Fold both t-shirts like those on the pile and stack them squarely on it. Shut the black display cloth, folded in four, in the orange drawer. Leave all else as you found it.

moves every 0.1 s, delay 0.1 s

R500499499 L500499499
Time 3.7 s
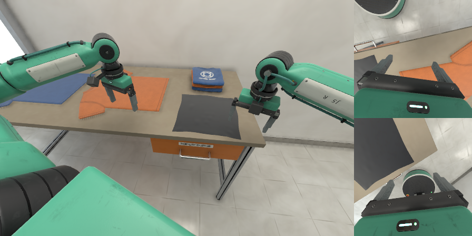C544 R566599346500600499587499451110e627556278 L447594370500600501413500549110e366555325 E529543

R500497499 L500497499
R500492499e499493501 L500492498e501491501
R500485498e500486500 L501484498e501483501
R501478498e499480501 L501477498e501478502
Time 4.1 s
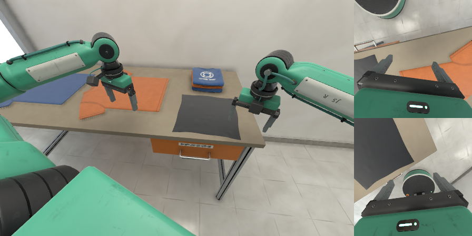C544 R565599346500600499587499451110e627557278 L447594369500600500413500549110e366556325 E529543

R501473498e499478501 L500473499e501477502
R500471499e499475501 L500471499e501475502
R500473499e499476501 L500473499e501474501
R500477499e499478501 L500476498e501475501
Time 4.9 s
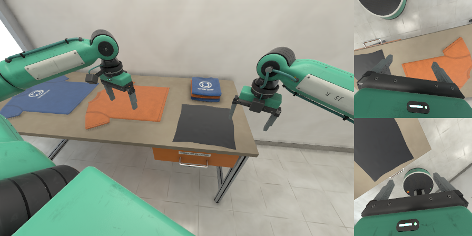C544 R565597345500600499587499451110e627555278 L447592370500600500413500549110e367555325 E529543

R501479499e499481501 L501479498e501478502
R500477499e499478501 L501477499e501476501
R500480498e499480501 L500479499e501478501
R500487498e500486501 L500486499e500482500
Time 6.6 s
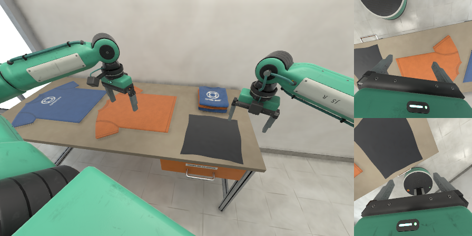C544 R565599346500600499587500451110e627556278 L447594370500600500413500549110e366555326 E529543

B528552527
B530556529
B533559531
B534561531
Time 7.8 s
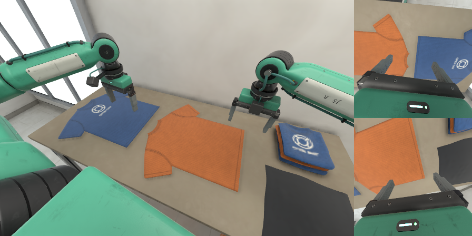C544 R566599345500600499587499451110e628556277 L447594369500600500413500549110e367555325 E529543

B524542521
B520535518
B516529515
B512521512
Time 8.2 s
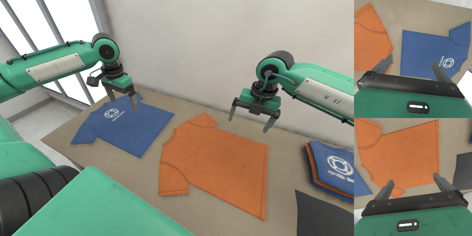C544 R566599345500600499587499451110e628556277 L447594369500600500413500549110e367555325 E529543

B508514507
B503506503
hold
hold
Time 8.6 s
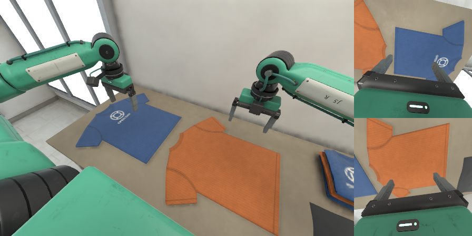C544 R566599345501600499587499451110e628556276 L448594369501600500413500549110e367555324 E529543

hold
hold
E499500
E484505
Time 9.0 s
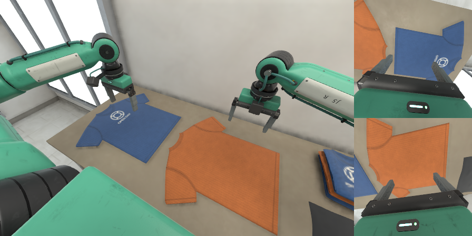C544 R565599345500600499587499451110e627556278 L447594370500600500413500549110e366555325 E529543

E455513
E423523
E403529
R501499499 E404529
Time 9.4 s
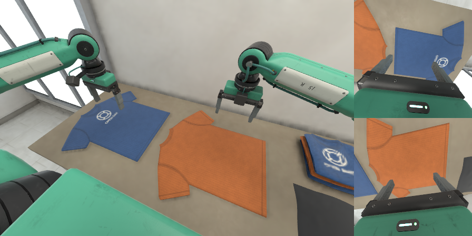C546 R549599354500600499593499464110e620555296 L429593361500600500407500536110e355554306 E521546

E426522
hold
hold
hold
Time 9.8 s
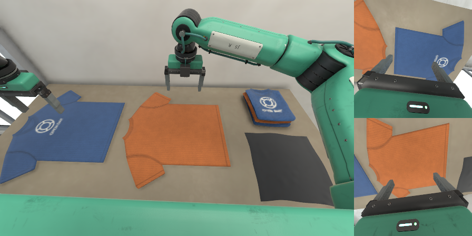C552 R506597364501600500600499497110e592554333 L390591330500600501400500502110e339553253 E501552

hold
hold
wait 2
R504499496500502500500 L504500499500502500500
R507499493500504500497 L507502499500504500497
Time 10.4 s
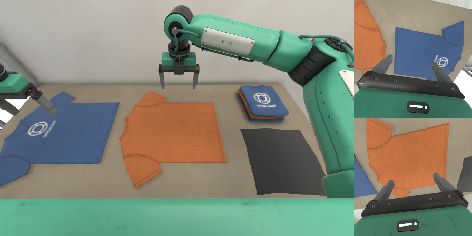C552 R503597365501600500600499500110e590553335 L388591328500600501400500500110e339553250 E500552

R510499491500505500500 L509504498500505500500
R511500490500506500496 L511506498500506500496
R513501488500507500500 L513508498500507500500
R516501486500509500495 L515509498500509500496
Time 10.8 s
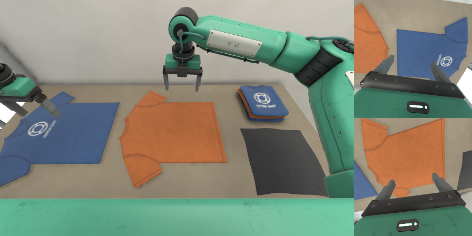C552 R507597361501600500600499491104e594554334 L392594328500600500400500508103e339552251 E500552

R519502483500511500500 L519512497501511500500
R521504481500513500495 L522514496501513500494
R523506479500515500500 L525517495500515500500
R525508478500516500495 L526518494500516500494
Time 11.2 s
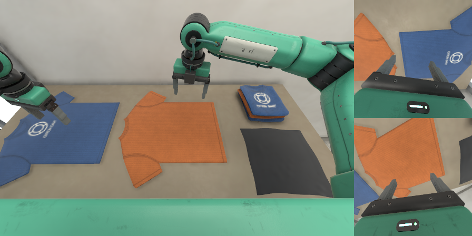C552 R515599354501600500597499475094e602555331 L399600327500600501403500525093e340550254 E500552

R525510478500517500500 L527520493500516500500
R524512478500517500494 L528520492500516500495
R522513479499517500500 L527520491500516500500
R522515480499517501495 L526519491500517500494
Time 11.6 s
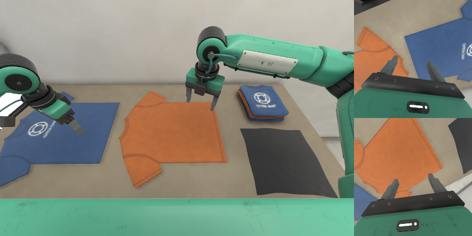C552 R524603345501600500588499452083e613557326 L410609324500600500412500547082e341547261 E500552

R521516481500517501500 L527520489500517499500e507500522
R521517481500516500495 L527520489500516499494e507504523
R519518482500516500500 L527521488500516500500
R518519483500517500494 L527521488500517500495
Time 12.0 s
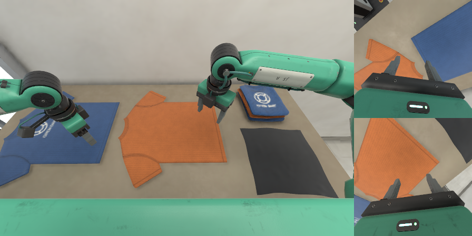C552 R532609338500600500575500434073e622561320 L420616321500600500424500565070e343546269 E500552

R518521483500517500500 L527522488500517500500
R517522484500517500495 L527522487500517500494
R515522485500517500500e513509487 L527521487500516500500
R515523485500517500495e514509486 L527521486500516499495
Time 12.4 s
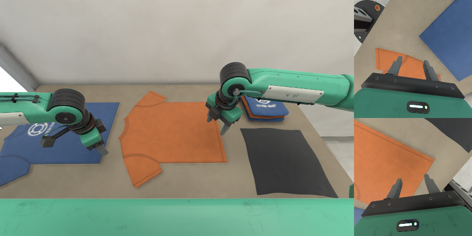C552 R539618332500600500557500418062e629565314 L431626316499600500442500582059e348546282 E500552

R514524486500516500500 L526522486500516499500
R514525487500516500494 L526523485500516500495
R513525487500517500500 L527523483501516500500
R511525488500517500496 L526522481500516499496
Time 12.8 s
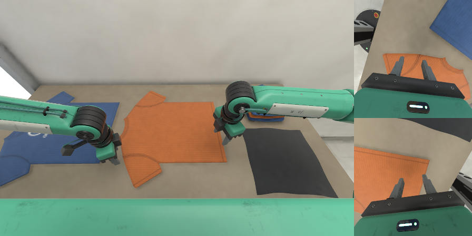C552 R545630325500600500532500405051e635570308 L444637309499600500466500594049e357548297 E500552

R510526489500515500500 L524521478500515499500e527513532
R508526490500512500496 L522520478500513500500e529513532
R507526492500510500500 L520518480500511500500
R505525494500508500500 L517515483500510500496
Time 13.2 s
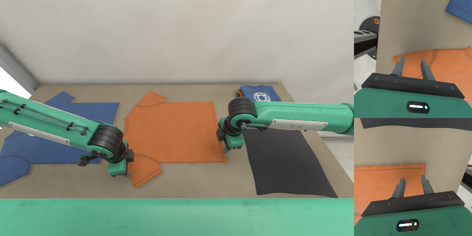C552 R549641321500600500512500401043e639576303 L454646301500600500486500599045e368553311 E500552

R503522496500507500500 L513511486500508499500
R503518496500505500497 L510509488500506499500
R502514497501504500500 L508508490500505500500
R501511497501503500500 L506506492500504500500
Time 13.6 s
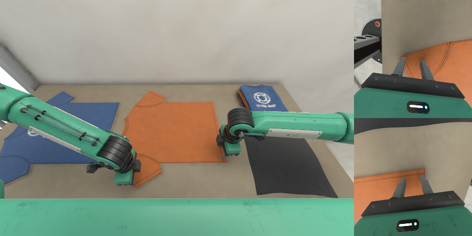C552 R550650320500600500503500400040e639581300 L459651295500600500497500600041e376559318 E500552

R501506498500502500500 L504503495
hold
hold
hold
hold
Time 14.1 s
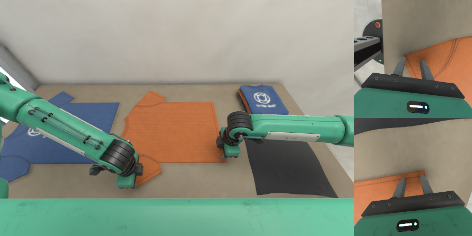C552 R551653319500600500500500400040e640582299 L460652294500600500499500600041e379561320 E500552

hold
R499499499
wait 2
R500499499
hold
L499500499
R500501498 L499501500
R500503498 L499503500
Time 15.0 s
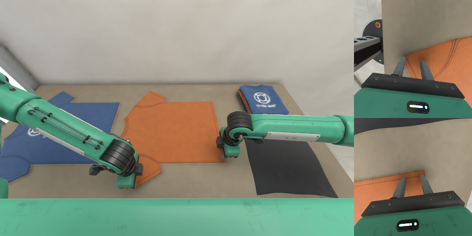C552 R551652319500600500500500400040e639582299 L460652294500600500499500600041e379561320 E500552

R500504498 L499504501
R500504498 L498505501
R499503498 L499504500
R499503499 L500502499
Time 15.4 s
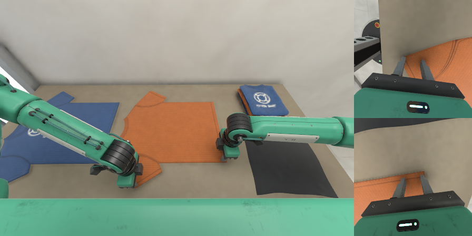C552 R551654319500600500500500400040e639583299 L460654295500600500499500600041e378562320 E500552

L500502499501500500497
R500502499 L500502499501500500509
R500502499 L499502499
hold
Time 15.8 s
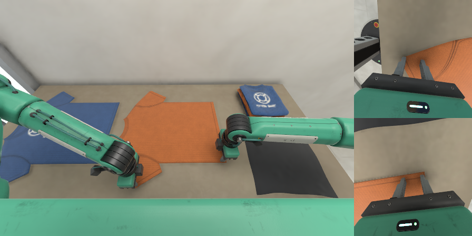C552 R551655319500600500501500400040e639584299 L460655295500600501499499600040e378563320 E500552

hold
hold
R500502499
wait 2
R500502500500500500493 L500502500500500500493
R500502501 L499502501
R500502502500500500490 L499501501500500501496
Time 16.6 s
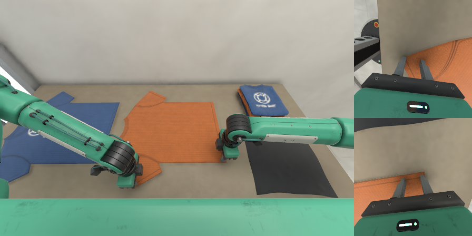C552 R551655319500600500501500400039e639584299 L460655295501600501499499600034e378563320 E500552

L499502502
R500501501500500500494 L500502502500500500494
R500502502 L500501502
R500502502500500500496 L499501502500500500495
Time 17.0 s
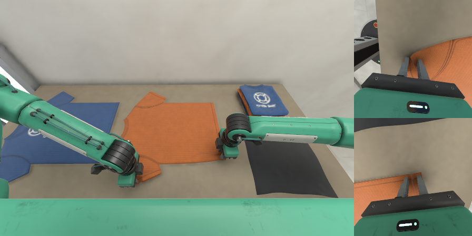C552 R551655320500600500501500400023e639584300 L460655296500600500500500600024e378563320 E500552

R500502502 L499502502
R500502502500500500494 L500502502500500500495
R500501502 L500502502
R500501502500500500495 L499502502500500500495
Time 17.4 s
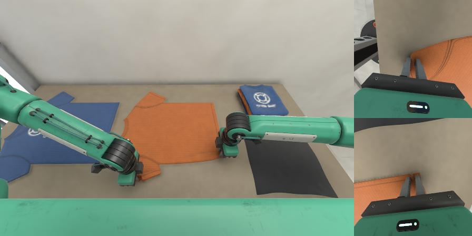C552 R551655321500600500501500400014e639584300 L460655297501600500500500600014e378562320 E500552

R500502502 L499501503
R499502502500500500497 L499502502500500501497
R499502502 L500502502
R500502502 L500502502
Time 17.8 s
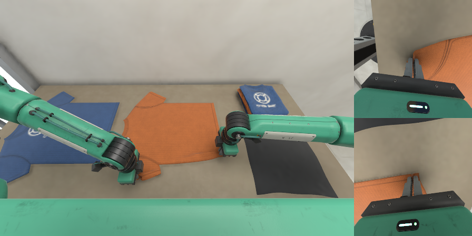C552 R551655322500600500500500400005e639584300 L460655298500600500500500600005e378562320 E500552

R500502502 L499502503
R500502502
R500502501500500500490 L499501501500500500490
hold
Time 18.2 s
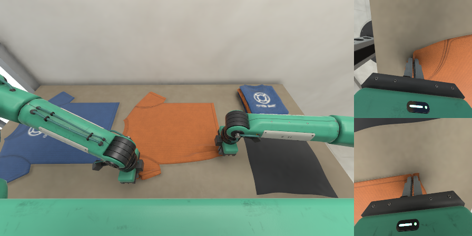C552 R550655323500600500501500400005e638584301 L460655299500600500500500600005e378561320 E500552

L500502500
R500501500 L500502500
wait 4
R500499501 L500498502
R500497502 L500492504
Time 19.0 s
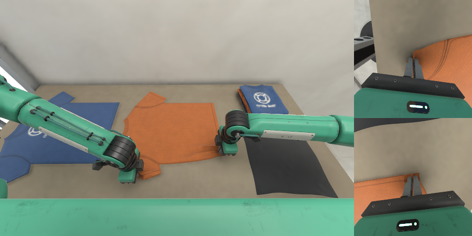C552 R550655323500600500501500400004e639584301 L460655299500600500500500600004e378561320 E500552

R500492503 L500482507
R500487504 L500473510
R500485506 L500469515
R500486507499500500500 L500468520500499500500
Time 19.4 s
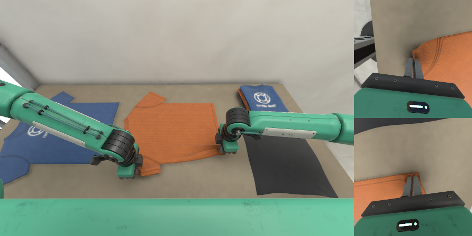C552 R550652324500600500501500400004e639582300 L460648302500600500500500600004e376556318 E500552

R500489507497500500500 L500471523499499500500
R499491508495500500500 L500474525497500500500e495478493
R499493509493500500500 L500478526495500500500e497481495
R500494509493500500500 L500480529493500500500e499486497
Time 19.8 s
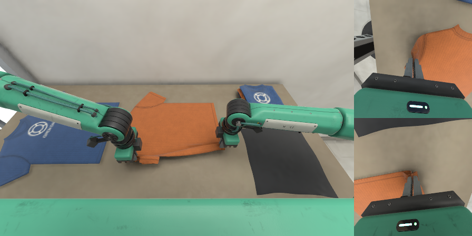C552 R550648327500600496500496400004e638580302 L460636311500600498499502600004e374546315 E500552

R500495509493500500500 L500482532492500500500e500491499
R500495509493500500500 L499484534491500500500e504495502
R499496509494500500500 L499487533492500500500e507498505
R500497508495500500500 L500490530494500500500
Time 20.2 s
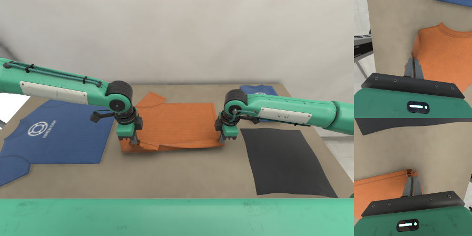C552 R550646331500599486501486401004e636579305 L460629325500599487499513599004e374541314 E500552

R500499505496500500500 L500494521496500500500
R500499503497500500500 L500497512498500500500
L500499505499500500500
hold
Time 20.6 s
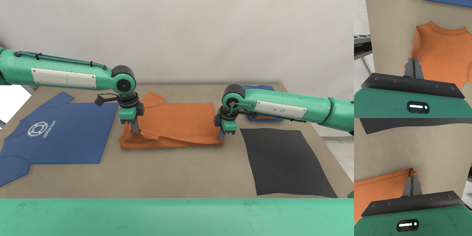C553 R550645334500598479500479402004e634579307 L460626334500598480499520598004e376542316 E500552

hold
hold
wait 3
L499499500
R500500500499500500500 L499500503499500500500
